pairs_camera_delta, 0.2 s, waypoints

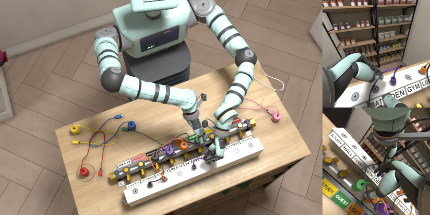R 155 113 1465, 5 39 92, 38 84 -38, 55, tips 12 6 105, 20 73 105, 5 73 105. L 183 207 1414, -55 56 62, -42 -83 37, 0, tips 13 -32 105, 14 -44 106, 6 -38 52. Base. Camera 1572, -4 -39 -92

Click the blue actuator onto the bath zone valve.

R: position x=-74 y=-26 z=+3 rotation rx=-0.3 ry=-5.0 rz=-11.9 grip=+7 thumb thumb_x=+0 thumb_y=-3 thumb_z=+0 index index_x=+0 index_y=+3 index_z=+0 middle middle_x=+0 middle_y=+4 middle_z=+0 | L: position x=-3 y=-3 z=+5 rotation rx=+0.3 ry=+0.5 rz=+0.1 grip=+51 thumb thumb_x=+0 thumb_y=+38 thumb_z=-1 index index_x=-2 index_y=-39 index_z=+0 middle middle_x=+0 middle_y=+1 middle_z=+7 | base forward=+1 left=+1 turn_left=+0.0
